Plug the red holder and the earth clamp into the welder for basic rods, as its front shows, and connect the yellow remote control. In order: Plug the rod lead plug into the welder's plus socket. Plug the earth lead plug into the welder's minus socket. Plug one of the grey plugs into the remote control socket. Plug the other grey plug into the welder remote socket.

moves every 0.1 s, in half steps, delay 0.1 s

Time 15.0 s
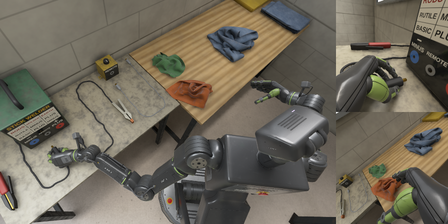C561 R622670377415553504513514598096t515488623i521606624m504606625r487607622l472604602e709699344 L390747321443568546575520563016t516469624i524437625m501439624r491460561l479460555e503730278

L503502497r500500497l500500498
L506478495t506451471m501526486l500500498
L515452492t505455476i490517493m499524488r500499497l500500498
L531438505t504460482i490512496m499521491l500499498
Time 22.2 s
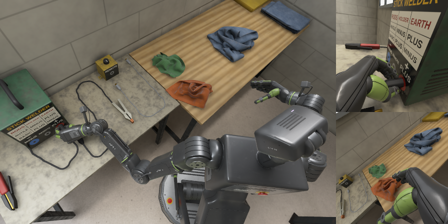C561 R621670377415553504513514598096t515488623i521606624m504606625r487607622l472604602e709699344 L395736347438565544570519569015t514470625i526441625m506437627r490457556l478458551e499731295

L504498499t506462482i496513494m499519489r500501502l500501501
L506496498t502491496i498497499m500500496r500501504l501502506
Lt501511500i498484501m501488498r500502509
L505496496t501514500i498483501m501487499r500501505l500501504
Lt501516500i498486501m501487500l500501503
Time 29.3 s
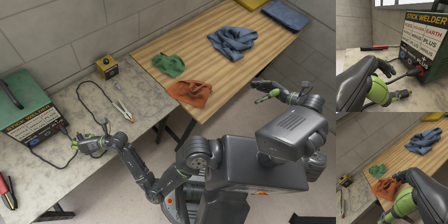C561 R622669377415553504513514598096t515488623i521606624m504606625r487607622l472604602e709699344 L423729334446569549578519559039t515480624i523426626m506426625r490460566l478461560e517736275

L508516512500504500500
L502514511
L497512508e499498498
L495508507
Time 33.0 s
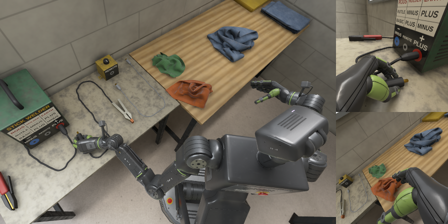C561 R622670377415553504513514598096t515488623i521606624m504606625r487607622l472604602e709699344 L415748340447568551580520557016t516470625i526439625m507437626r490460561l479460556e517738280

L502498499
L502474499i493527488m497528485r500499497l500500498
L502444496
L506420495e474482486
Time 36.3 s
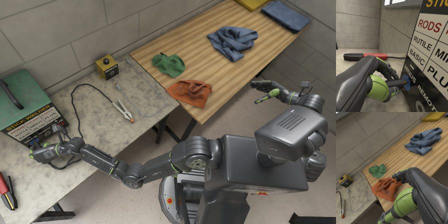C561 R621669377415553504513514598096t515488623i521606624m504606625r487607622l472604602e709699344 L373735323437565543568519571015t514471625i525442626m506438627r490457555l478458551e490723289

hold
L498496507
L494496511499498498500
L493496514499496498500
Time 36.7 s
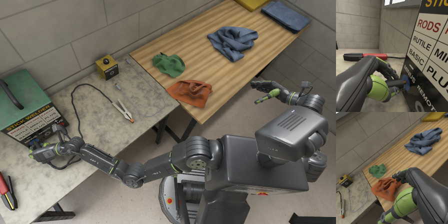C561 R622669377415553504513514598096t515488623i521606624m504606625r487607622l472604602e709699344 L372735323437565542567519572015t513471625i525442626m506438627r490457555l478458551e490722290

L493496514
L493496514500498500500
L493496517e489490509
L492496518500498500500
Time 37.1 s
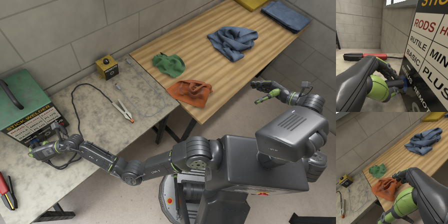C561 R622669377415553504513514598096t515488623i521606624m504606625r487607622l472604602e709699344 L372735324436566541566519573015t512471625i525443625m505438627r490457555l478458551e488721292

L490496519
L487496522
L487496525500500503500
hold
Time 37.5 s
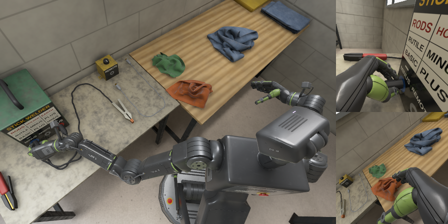C561 R622669377415553504513514598096t515488623i521606624m504606625r487607622l472604602e709699344 L371735325436566539564519574015t511471625i525443625m505438627r490457555l478458551e487720294

hold
L495496512
L498496510501504502500
L500496506
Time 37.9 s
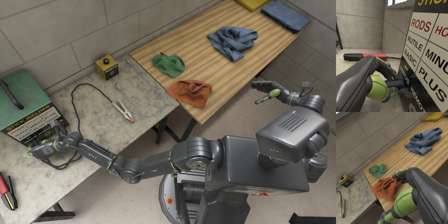C561 R622669377415553504513514598096t515488623i521606624m504606625r487607622l472604602e709699344 L371735325436566539565519574015t511471625i525443625m505438627r490457555l478458551e487720294

L503496503501504502500
L504496502
L507496499
L507496499500502500500
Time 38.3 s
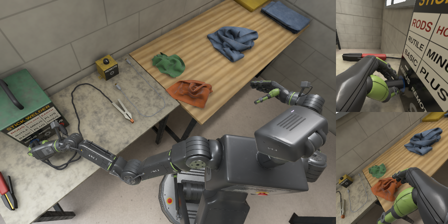C561 R621669377415553504514514598096t515488623i521606624m504606625r487607622l472604602e709699344 L371735325436565541566519573015t512471625i525443626m506438627r490457555l478458551e488721293

hold
hold
L503494500500500500500 B500500500
hold
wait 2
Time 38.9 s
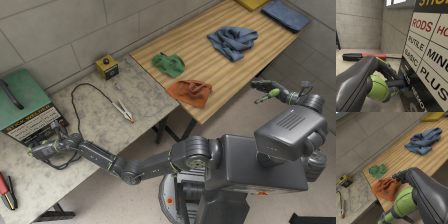C561 R621670377415553504514514598096t515488623i521606624m504606625r487607622l472604602e709699343 L371735325436565540566519573015t512471625i525443625m506438627r490457555l478458551e488721293

L503496500500500500500
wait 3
Lt510448470m499529483
L504496499500502500500t507460481i496514493m500519489r500502502l500501501
L507496499t504490496i499496499m500499496r500502504l501501503
Lt502510499i499483500m500487498r500502509l501502508
Lt502513500i499482500m499486499r500501506l500502506
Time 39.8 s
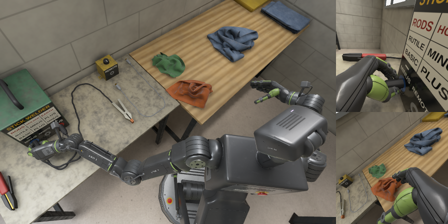C561 R621670377415553504514514598096t515488623i521606624m504606625r487607622l472604602e709699344 L371735325436565541566519572021t514471624i525437625m507433625r490459560l479460554e489721292

Lt501515500i498484500m499487500l500501504
Lt500507500i499494500m500495500r500500502l500500502
Lt500501500i499500500m499500500
Lm500502500r500500502l500500502
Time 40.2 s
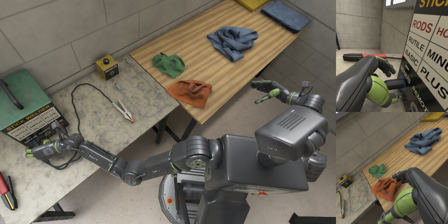C561 R622670377415553504514514598096t515488623i521606624m504606625r487607622l472604602e709699344 L372735325436565541566519572047t515484624i524422625m506422625r490459564l479461558e489721292

hold
hold
hold
L503494497
L512480489
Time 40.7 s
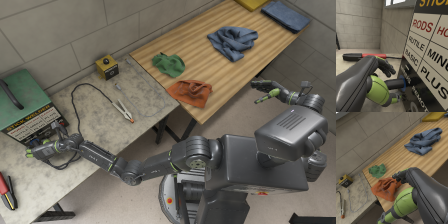C561 R621670377415553504513514598096t515488623i521606624m504606625r487607622l472604602e709699344 L372735325436565541566519572044t515483624i523424625m506423625r490459566l478461560e489721292

L524462482
L541450486
L551448498
L560456514e521516482
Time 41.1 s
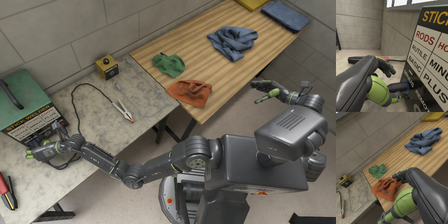C561 R621670377415553504513514598096t515488623i521606624m504606625r487607622l472604602e709699344 L380726322436565541566519573044t515483624i523424625m506423625r490459566l478461560e492724287

L561464527
L549474526
L533484519
L515490508
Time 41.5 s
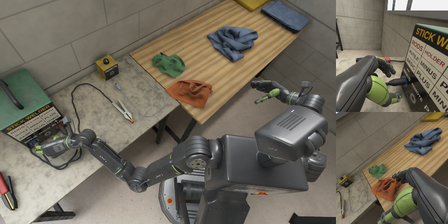C561 R622670377415553504514514598096t515488623i521606624m504606625r487607622l472604602e709699344 L389721326436565541566519573044t515483624i523424625m506423625r490459566l478461560e496727286

hold
L501498502
L501498502
hold
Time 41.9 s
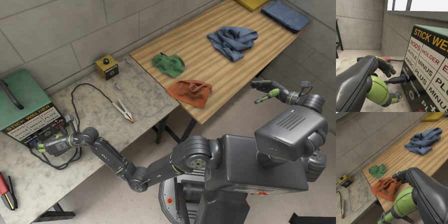C561 R621670377415553504513514598096t515488623i521606624m504606625r487607622l472604602e709699344 L390720327436565541566519573044t515483624i523424625m506423625r490459566l478461560e496727286

hold
Lt500501500i500498500m500502500
Lt500508501i499490502m499512495
Lt500518501i495480501m499528476
Lt500525499i493476498m500528461
Lt500522498i494481497m500519458
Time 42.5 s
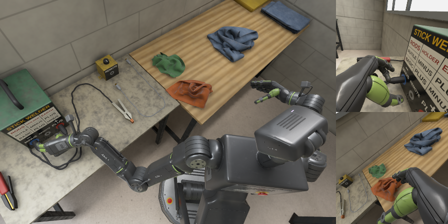C561 R621670377415553504514514598096t515488623i521606624m504606625r487607622l472604602e709699344 L390720327436565541566519573061t515503625i518401626m505453594r490459566l478461560e496727286

Lm501506474
Li498496499
Lm500500496
Lm500500498
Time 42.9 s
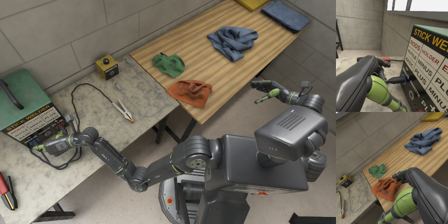C561 R621670377415553504514514598096t515488623i521606624m504606625r487607622l472604602e709699344 L390720327436565541566519573071t515512623i515394624m506456575r490459566l478461560e496727286

L507498505t500490501i500507502
L520500523502502499500t500483502i500512502
L537504545t500484501i500512501
L553506563502502496500t500487500i500512500e511514519
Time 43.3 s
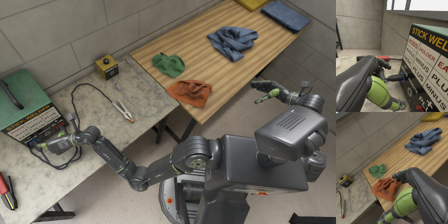C561 R621669377415553504514514598096t515488623i521606624m504606625r487607622l472604602e709699344 L394721331437565542567518572051t515497625i515406626m506456575r490459566l478461560e497729288

L563508575502502496500t500489500i500511500e513514524
L564508579502502496500t500486500i500512500e514514531
L564508579502504496500t500487500i500511500e513516536
L566508581503504495500i500511500e512514538
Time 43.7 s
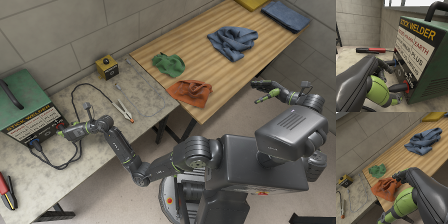C561 R622670377415553504514514598096t515488623i521606624m504606625r487607622l472604602e709699344 L410724350440567544569515571026t515480625i515421626m506456575r490459566l478461560e500732294

L566510581503502495500t500496499i500506499m500500499l501500499e511512540
L566508578502502496500t502479495i502523495m500500497r500500498l501500498
L566508578502504496500t500495499i500508499m500500499r500501500l500500499
L566508578503504495500t502480494i503522494m500500498r500500498l500500498
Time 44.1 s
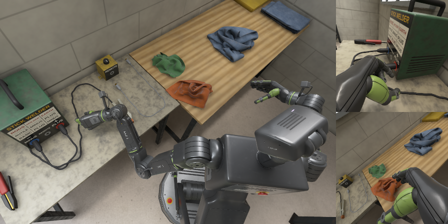C561 R621670377415553504514514598096t515488623i521606624m504606625r487607622l472604602e709699344 L424726367443568547570511570006t516468622i516437623m506456572r490460565l479461559e503735304

L566508578503504495500t499511502i498490502m500500502r500500502l500500501e512506548
L567508580502504496500e512502550
L566508578502504496500r500500502e518502554
L566508578502502496500i499495501e522502558
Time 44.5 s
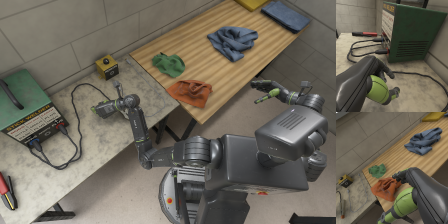C561 R621670378415553504514514598096t515488623i521606624m504606625r487607622l472604602e709699344 L438728384446569549572507569019t515477624i515429625m506456574r490460566l479461559e507736315

L566510578502502496500e524500558
L566510578503504495500e527498559
L564508577503504495500e530496559
L564508577502504496500e533494559
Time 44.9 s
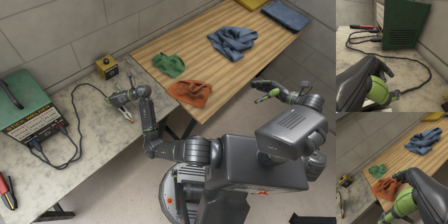C561 R622670378415553504514514598096t515488623i521606624m504606625r487607622l472604602e709699344 L452731402450570551573504568021t515478624i515428625m506456574r490460566l479461559e513735328

L563510578502504496500e533492559
L550518576503502495500e529488554
L535526568
L511526546502502499500
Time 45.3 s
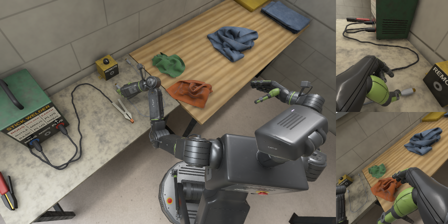C561 R622670378415553504514515598096t515488623i521606624m504606625r487607622l472604602e709699344 L462735416452571552574501567021t515478624i515428625m506456574r490460566l479461559e520733340

L495522525
L492512509
hold
hold
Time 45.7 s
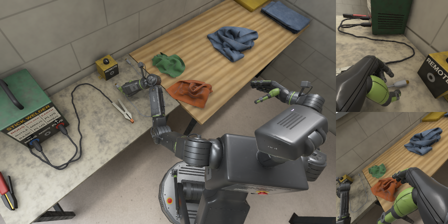C561 R622670377415553504513514598096t515488623i521606624m504606625r487607622l472604602e709699344 L461738420453571552575501567021t515478624i515428625m506456574r490460566l479461559e520732342

L500496497
hold
hold
L499496496
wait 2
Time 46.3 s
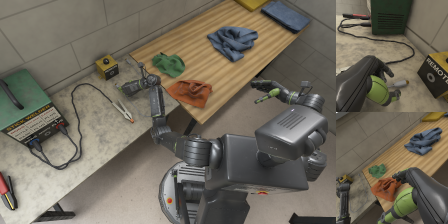C561 R622670378415553504514514598096t515488623i521606624m504606625r487607622l472604602e709699344 L461738420453571552575501566021t515478624i515428625m506456574r490460566l479461559e520732342

L497500500i500501500
L483510507t501496500i501505500
L468520515t501484497i502516496m500500498r500500498l500500498
L471528515t501494499i501506499m500500499r500500499l501500500
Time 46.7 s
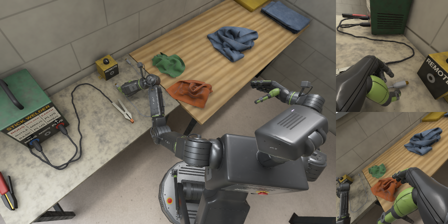C561 R622670378415553504514514598096t515488623i521606624m504606625r487607622l472604602e709699344 L458740421452571552575501567017t515476624i516431625m506456574r490460566l479461559e519731343

L481534509t500502501i499497501m500500501r499500500l500500501
L491532502r500500501l500500501
L497526500i499495501m500500501
L502514499
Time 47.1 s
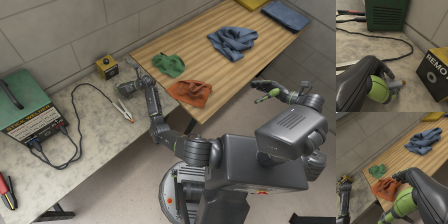C561 R622670378415553504514514598096t515488623i521606624m504606625r487607622l472604602e709699344 L454748423453571552575501567015t515475624i515432626m506456575r490460566l479461560e519730343

hold
hold
Lt499501500
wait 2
L502498499t498501500
L503500500
hold
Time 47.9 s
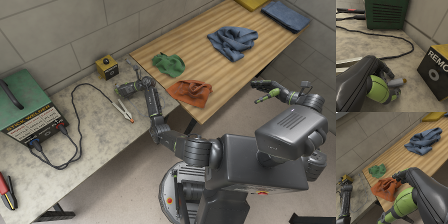C561 R622670378415553504513514598096t515488623i521606624m504606625r487607622l472604602e709699344 L454749423453571553575501566015t516474624i515431625m506456575r490460566l479461560e519730343

hold
hold
Lt499496500i500505500
hold
Lt499496500i500505500
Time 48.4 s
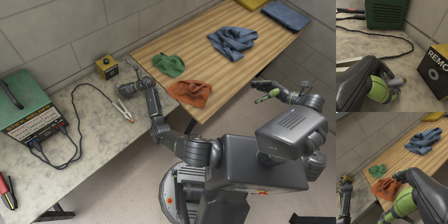C561 R622670378415553504514514598096t515488623i521606624m504606625r487607622l472604602e709699344 L454749423453571553575501566011t516472624i515435626m506457574r490460566l479461560e519730344

Lt499495500i500505500
Li500506500
Lt499496500
Lt499499499i500503499
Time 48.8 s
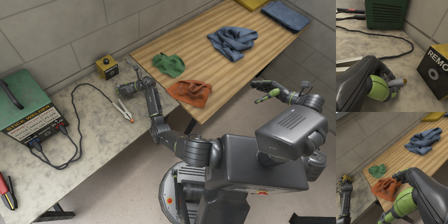C561 R622670378415553504513514598096t515488623i521606624m504606625r487607622l472604602e709699344 L454748423453571553575501566006t516469625i515439626m506457574r490460566l479461560e519730344

Lt499491497i501509497m500500498r500500499l500500499
Lt501484495i503516494m500500497r500500497l500500497
Lt501479493i503519493m500500497l501500497
Lm500500497r500500497
Li503519493m500500497r500500497l501499498
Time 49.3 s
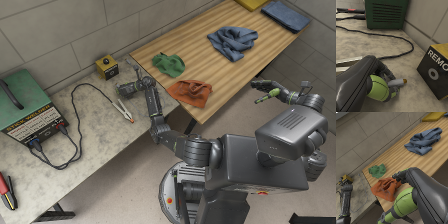C561 R622670378415553504513514598096t515488623i521606624m504606625r487607622l472604602e709699344 L454749423453571553575501566004t516468624i516441625m506456571r490460563l479461556e519730344

Lm500500497l501500498
Lm500500497r500500497l500500498
Lm500500497r500500497l500500498
hold
Lm500500497r499499497l500499498
